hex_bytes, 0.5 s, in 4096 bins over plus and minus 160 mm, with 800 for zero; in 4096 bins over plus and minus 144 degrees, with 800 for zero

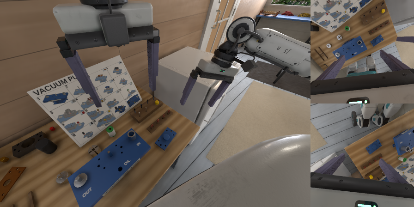R 177 335 331, -22 97 -13, -96 -24 -15, 128. L -71 182 215, 0 100 0, 91 0 42, 128. Base. Camera 1311, 0 72 70, 100 0 0

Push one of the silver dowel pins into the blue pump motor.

7A199289C85C7EF7B6000800800800800800800000800800800
